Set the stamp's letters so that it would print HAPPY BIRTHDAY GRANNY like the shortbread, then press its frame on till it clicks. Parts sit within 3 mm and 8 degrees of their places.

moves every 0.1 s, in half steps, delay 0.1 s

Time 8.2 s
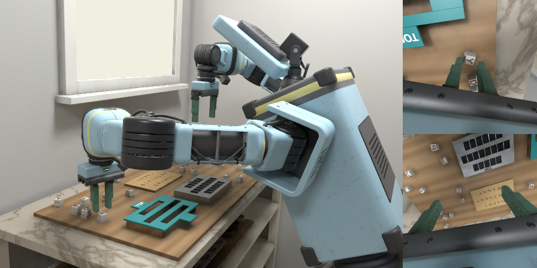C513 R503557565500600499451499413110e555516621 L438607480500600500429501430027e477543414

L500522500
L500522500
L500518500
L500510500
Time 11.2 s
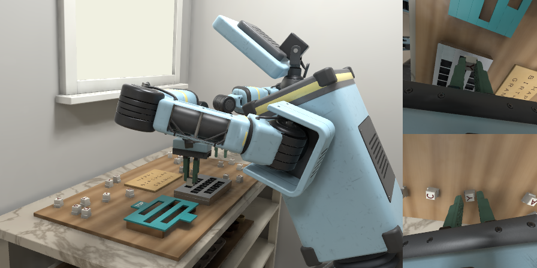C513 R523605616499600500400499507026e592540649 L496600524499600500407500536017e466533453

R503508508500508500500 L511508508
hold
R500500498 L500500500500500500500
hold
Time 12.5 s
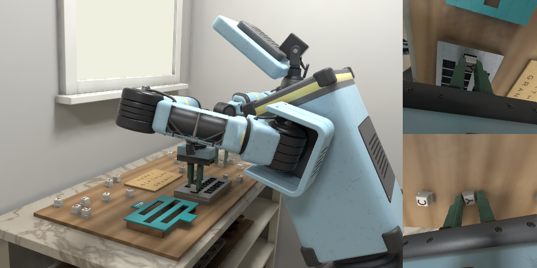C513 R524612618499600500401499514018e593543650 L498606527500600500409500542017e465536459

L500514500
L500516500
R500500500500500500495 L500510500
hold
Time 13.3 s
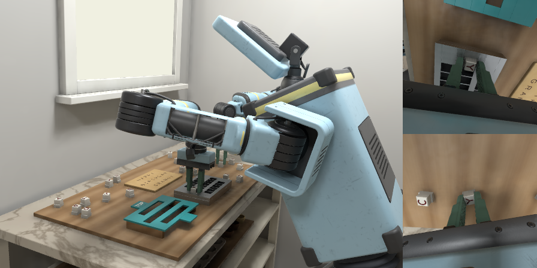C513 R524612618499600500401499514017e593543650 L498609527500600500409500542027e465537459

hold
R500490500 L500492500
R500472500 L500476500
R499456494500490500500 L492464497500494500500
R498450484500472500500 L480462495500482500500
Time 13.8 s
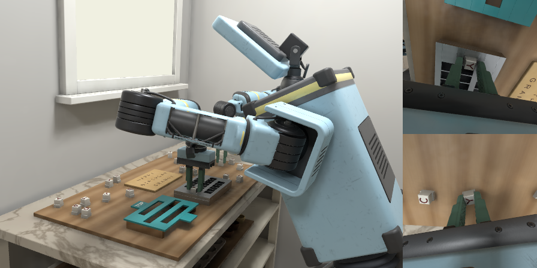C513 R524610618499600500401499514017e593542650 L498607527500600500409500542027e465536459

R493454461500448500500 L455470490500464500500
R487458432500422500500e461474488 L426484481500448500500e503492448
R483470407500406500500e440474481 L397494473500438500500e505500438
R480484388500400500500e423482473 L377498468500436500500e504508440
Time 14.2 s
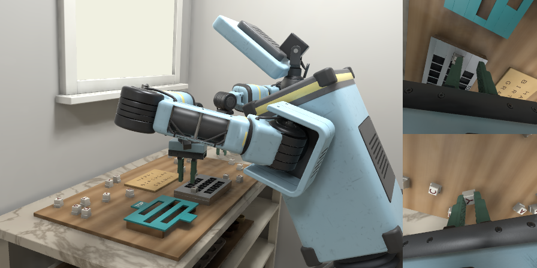C513 R523600610499600500403499477017e590538648 L489601525500600500402500518027e466534452

R479496380500400498500e410492465 L370500465500434500500e505508448
R479500378500402498500e405492458 L368500465500434500500
R481500378498402500500e406496450 L366500465500436502500
R479500378498400500500e407498442 L363500466498436502500
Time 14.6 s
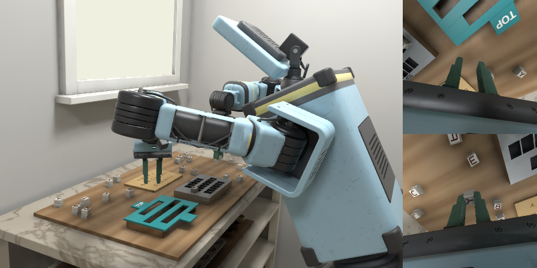C513 R518598585500600500444500417017e571535640 L462600517501600500405501469027e467535440

R479502378498400500500e407502432 L365502467498434500500
R479500378498400500500 L365500467500434502500
R479498380500402500500 L367502467500436502500
R480500382500404500500 L369512467500438502500
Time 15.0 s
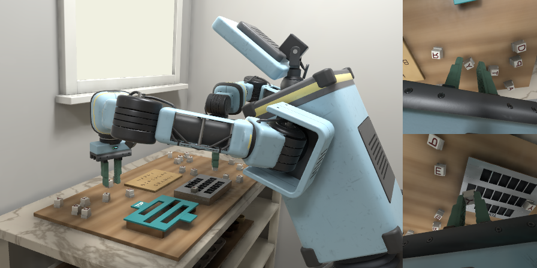C513 R514597558500600500516500401017e551535626 L433600509501600500430501428027e467537440

R481504390498406500500e433508414 L377520470500438502500
R483510407498410500500 L394526475500440502500
R488514428498422502500 L420526483500448502500
R492516454500444502500 L449524491500464502500
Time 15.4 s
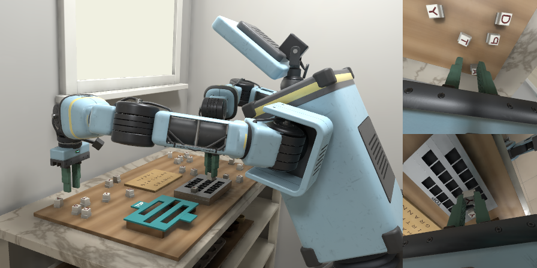C513 R511598535501600500576499435017e536537607 L407604502501600500470501405027e465542451

R495512475500468500500 L472516498500480502500
R499506492500488500500
hold
hold
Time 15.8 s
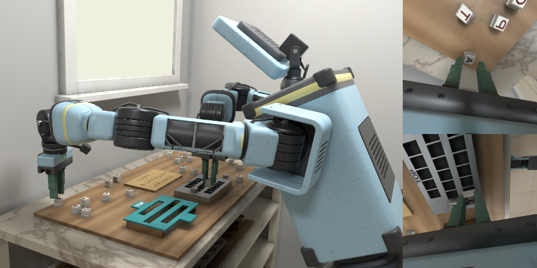C513 R510601528501600500591499458017e533540601 L400607500500600500488500401027e464546457

hold
R496512497 L500514502
R494524497500502500500 L502526502500498500500
R496524497 L502528502e499506504
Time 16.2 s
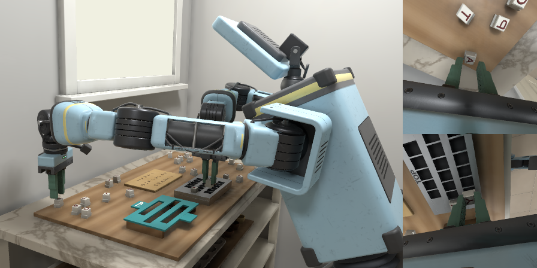C513 R509603528501600500591499458017e533542600 L400609500500600500488500401027e464547457

R500516500 L500520500
R502512500 L500510500
R500512500 L500506500500500500486
R500514500
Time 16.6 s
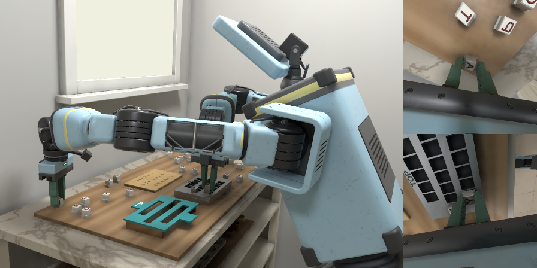C513 R509606528501600500590500457017e532543600 L400613500500600500488500401027e464548458

R500514500
hold
hold
R500502500500500500510 L500500500500500500495
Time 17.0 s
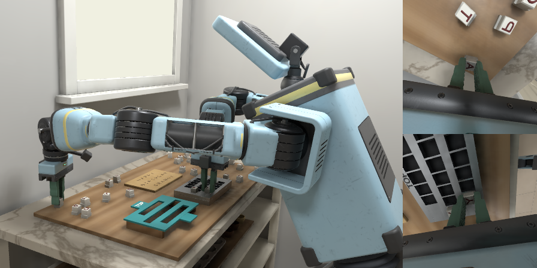C513 R509608528500600500590500457017e532544600 L400613500500600500489500401017e464548458

hold
hold
hold
R500496500 L500496500
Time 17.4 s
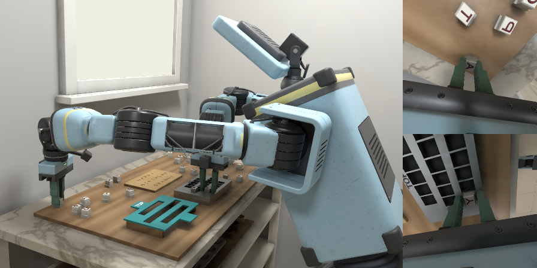C513 R509608528500600500590500457027e532544600 L400613500500600500488500401017e464548458

R500484500 L500480500
R500470502e504476503 L502462500500502500500
R497464510500502500500 L511452506500512500500
R493464523 L526452514500524500500
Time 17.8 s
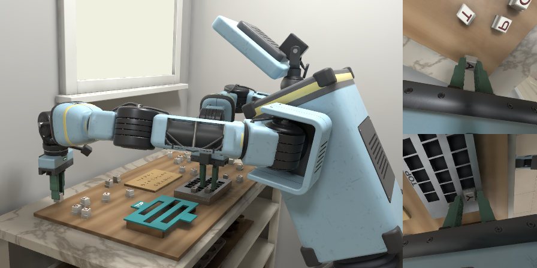C513 R509604528500600500590500457027e533542600 L401607500500600500487500401017e464546457

R485478548500504500500 L553456528500538500500
R477490574500506500500 L579462540498550500500
R470498595500506500500e520502533 L602476551498558500500e507470467
R467500606500504500500e541502566 L615490559500558498500e505474477
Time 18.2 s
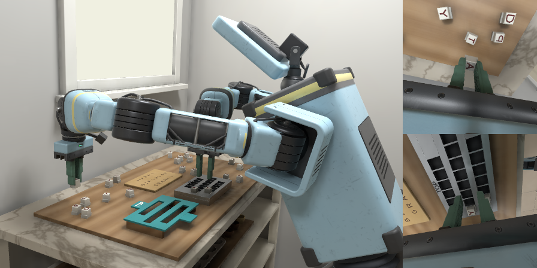C513 R505600540500600500589500454027e536540608 L413599507499600500457499410017e465540451

R466500612498506500500e547504567 L621498562500558498500
R466502614500506500500 L621502562500558498500
R464498612502504500500 L621498562500558498500
R464500610500506500500 L621500560500558498500
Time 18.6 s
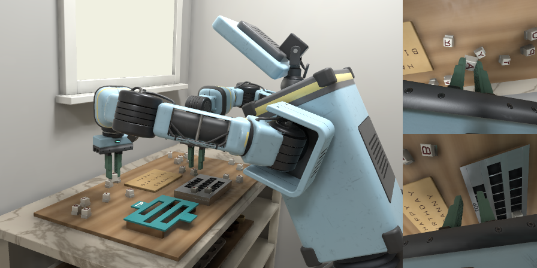C513 R497600564501600500587499451027e546541621 L439598521499600500423499436017e466536448

R464500610500506500500 L621502562500560498500e500486540
R466500610500506500500 L618502563500558498500
R466500610502506500500e525498522 L619500561500558500500
R464502610502506502500 L619500559500558498500
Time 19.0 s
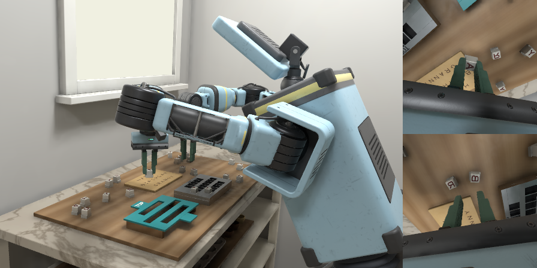C513 R490600588501600499585499447027e553543629 L464598534500600500403500475017e466533456

R464506612 L619500561500558498500
R466514610500504500500 L617502559500558498500
R470520597500506500500 L602508553500556500500e515498577
R475526575502506500500 L583514542502550500500e515502565
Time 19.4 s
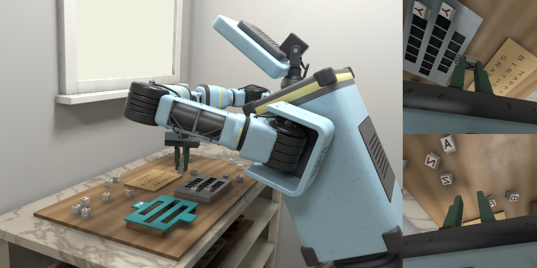C513 R481603614501600499583499444027e556546632 L492599549500600499403500523017e468533476

R483524550502504500500 L555516528502536498500e510510544
R490516529 L530514514500524498500e506510527
R496512512 L513512506
hold
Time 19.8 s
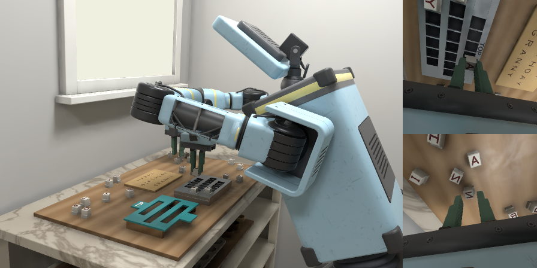C513 R479607622501600499582499442027e555548631 L500602553500600500409500542017e470534483

hold
hold
R498516498500502500500 L500512500
R497528495 L500522500
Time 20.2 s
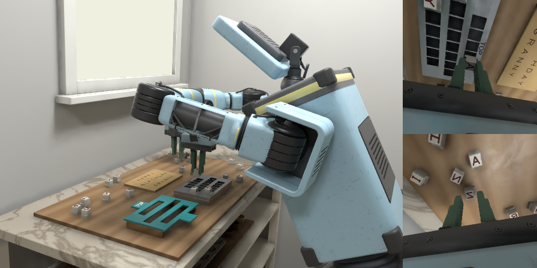C513 R479608621501600500581499442027e554548631 L500602553500600500409500542017e469535483

R496528497 L500522500
R498518500 L500514500
R502512500 L500512500
R502506500500500500486 L500514500
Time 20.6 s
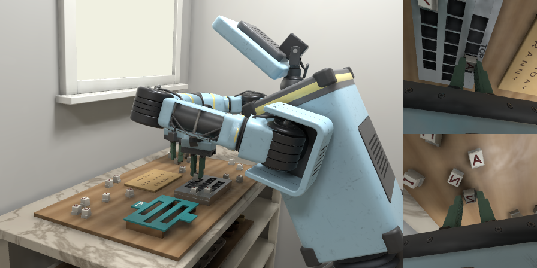C513 R478612621501600500581499441027e554551631 L500606553500600500409500542017e469537483

R500500500 L500514500
L500514500
L500508500500498500500
R500500500
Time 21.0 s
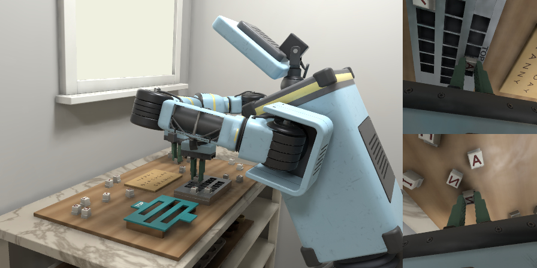C513 R478612621501600500581499441017e554551631 L500609553500600500409500541017e469539484

R500500500500500500495
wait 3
L500500500500500500510
hold
hold
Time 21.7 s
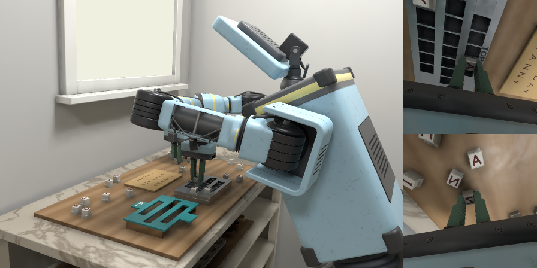C513 R478612621501600500581499441017e554551631 L500609553500600500409500541024e469539484

hold
R500490500 L500492500
R500470500e502478500 L500478500
R503454494 L495466495500506500500
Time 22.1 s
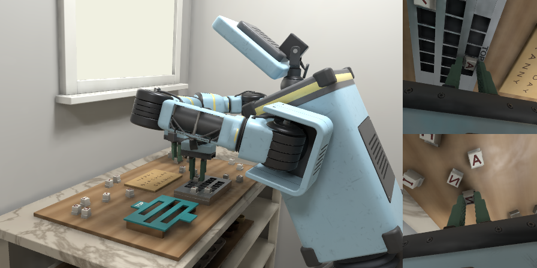C513 R478611621501600500581499441017e554551631 L500608553500600500409500541027e469538484

R506450483500498500500 L486462486500514500500
R514454462500496500500 L468470471500526500500e492482458
R524458433500496500500 L443482449500538500500e484494431
R533470408500494500500 L421494430500546500500e481504408
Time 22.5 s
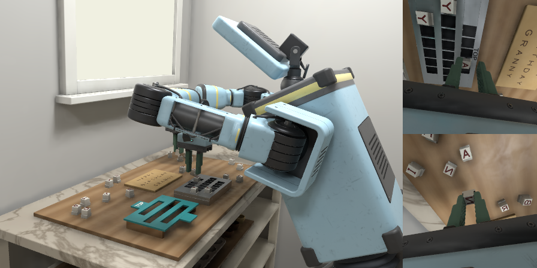C513 R481601615500600500582500443017e555545632 L495601549500600500416500554027e468535479

R540484391500494500500 L405498418502548500500e483512391
R545498381498494498500 L398502411500548500500e490514385
R545500379498494498500 L396502408500548502500e499514395
R543498379500492500500 L398500411500548502500e506512404
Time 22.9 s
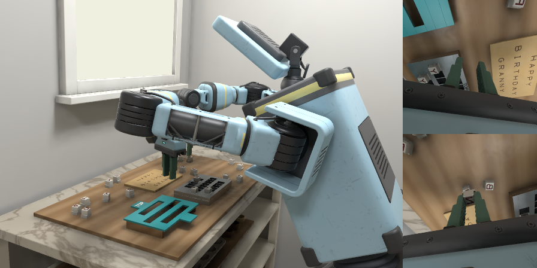C513 R489598591501600500585500447017e556542632 L475600530500600500439500580027e465537457

R544500377500492500500 L398500411500548500500e511514409
R544500377498494500500 L396500410500550500500e514516417
R543502379498494500500 L396500410500550502500e516514430
R543500381498494500500 L396504410500548502500e517514440
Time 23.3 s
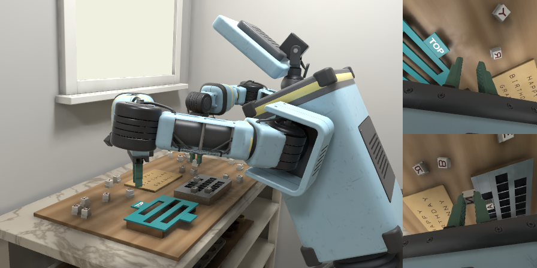C513 R500597562500600500587500452017e547539623 L450600508501600500476500597027e468541433

R545500379500494498500 L396510410500548502500e515514450
R540504389500494498500 L405518416500548502500e514516462
R534510406498492500500 L419524430500546502500e507514479
R526514431498494500500 L439526449500538502500
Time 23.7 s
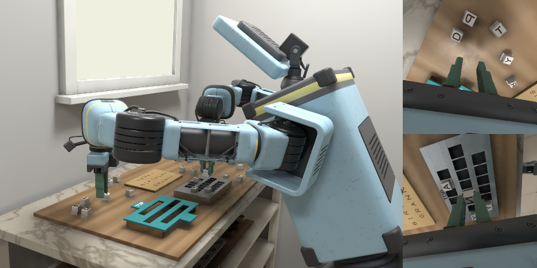C513 R509598538501600500590500456017e538538610 L430604490500600500510500600027e471544425

R516516458 L462522470500526502500
R509512479 L482514485500516502500
R503506492 L493506495
hold
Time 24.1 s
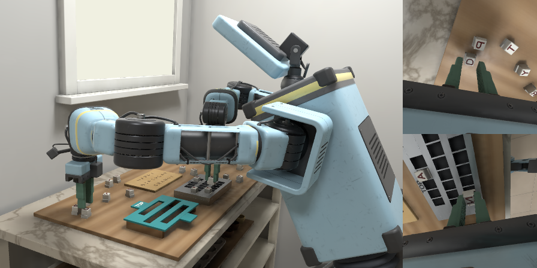C513 R512601532501600500590499457017e535539605 L425607485500600500523500597027e471546424

R500500500500498500500
hold
hold
R498512500 L504502501
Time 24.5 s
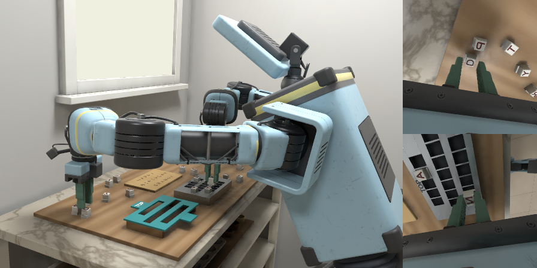C513 R512601532501600500591499458017e535540605 L425607485500600500523500597027e471546424

R496524499 L508506501
R498524500 L506514501
R500516500 L502520500
R500512500 L500522500
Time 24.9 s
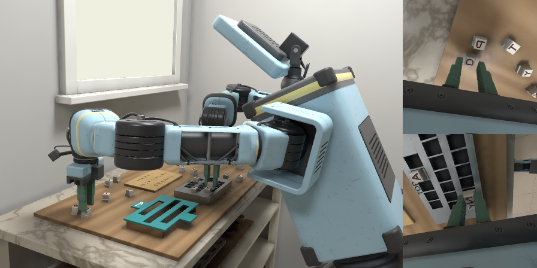C513 R511605532501600500591499458017e535542605 L425609485499600500523500597027e472546424

R500512500 L500518500
R500514500 L500510500
R500514500 L500504500
L500502500
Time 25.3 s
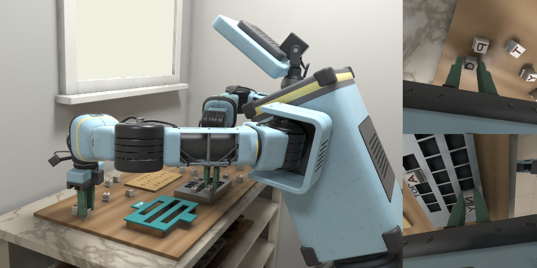C513 R511608532501600500591499458017e534544605 L425612485500600500523500597027e471548424

R500502500
L500500500500500500486
hold
hold
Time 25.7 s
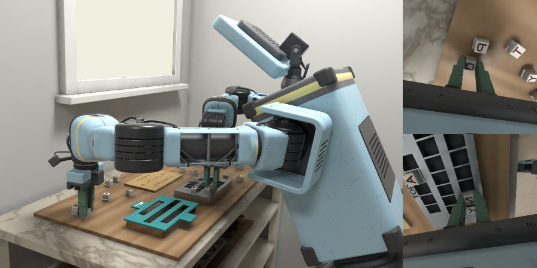C513 R511608532501600500591499458017e534544605 L425613485500600500523500597018e471548424

hold
hold
L500500500500500500495
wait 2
R500502500500500500510
hold
R500500500
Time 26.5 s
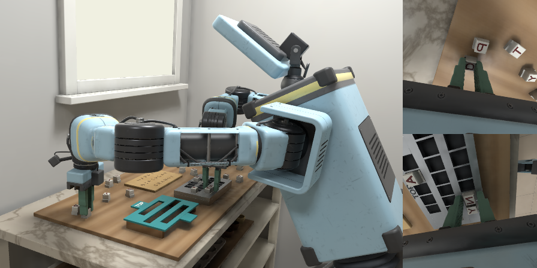C513 R511609532501600500591499458027e534544605 L425613485500600500523500597017e471548424

hold
R500490500 L500490500
R500476500e502482500 L500472500
R499466506500506500500e505474505 L506456503500496500500
R495464518500516500500 L515450510500488498500
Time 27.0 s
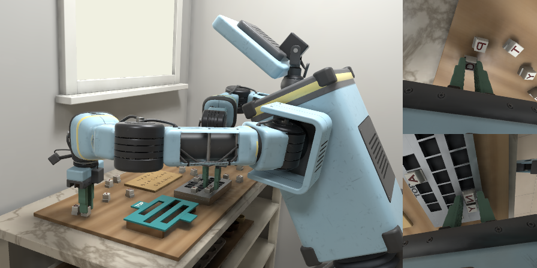C513 R511606532501600500591499458027e535542605 L425610485500600500523500597017e472547424

R492472543500532500500 L533452523500476498500
R485484575500548500500 L557456538500462500500e500476502
R481494602500558500500 L582470552498454500500e499478508
R477498622500560500500e530494543 L598484562498452498500e495482518
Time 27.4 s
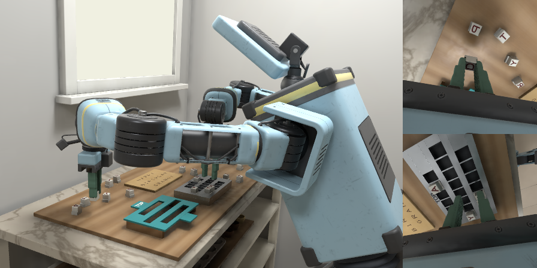C513 R509600544501600500575499434027e542538616 L435599492499600500501500600017e472542424

R476500630500560500500e564502576 L606496567500452498500e490488527
R475500634500560502500e567510572 L606500567500452498500e486492538
R475498634500560502500e566504562 L607498570500452498500e485484546
R475504634500558500500e559504551 L608504568500450498500e484486556
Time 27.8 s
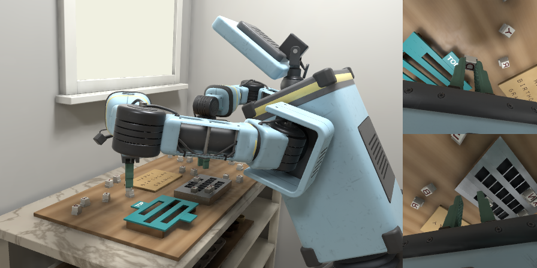C513 R503600572500600499539499408027e556539631 L457598506500600500466500594017e469539432

R473500632500558500500e553500540 L606500567500450500500e485484566
R475500632502560500500 L606500567500452498500e487482579
R473500632502560500500 L605498569500452498500
R473510634502560500500 L606500567500450498500
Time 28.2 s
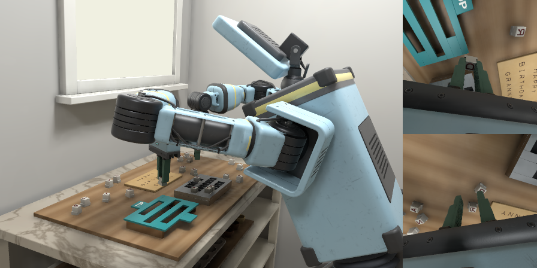C513 R498600597500600499501499400027e564539637 L477598519499600500439500579017e467536443

R477518622502558500500 L596504562500452498500
R479526602500554500500 L582510552500454498500e506486586
R485526575500544500500 L561516539500462500500
R489522547502532500500 L539516524500474500500
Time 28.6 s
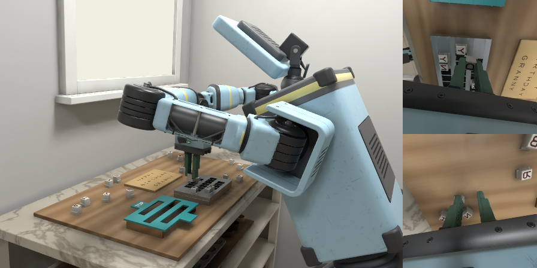C513 R493604623500600499459499409027e568543640 L497599533500600500415500553017e466533463

R493512523502518502500 L519512511500486500500
R497506508 L507506505
hold
L500500500
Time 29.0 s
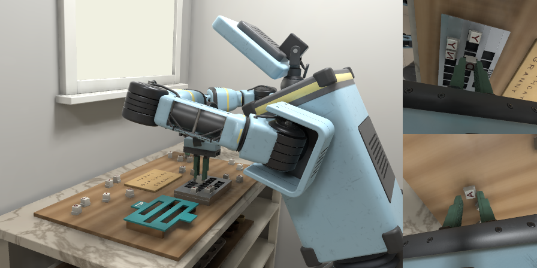C513 R491607630499600499445499417027e568545640 L503601537500600500409500542017e467533470

hold
R498506500 L500506500
R498520500 L500518500
R498526500 L500524500
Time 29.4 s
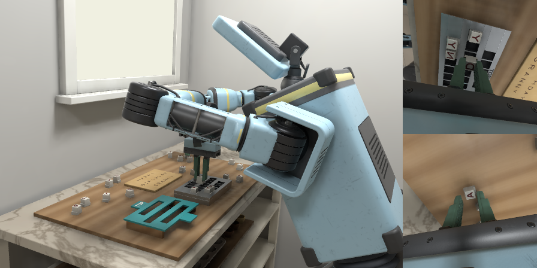C513 R491609630499600499445499417027e568546640 L503603537500600500409500542017e467534470

R498524500e492502497 L500518500
R498514498e496496497 L500512500
R500506498e498502500 L500512500
R502504500500500500486 L500514500
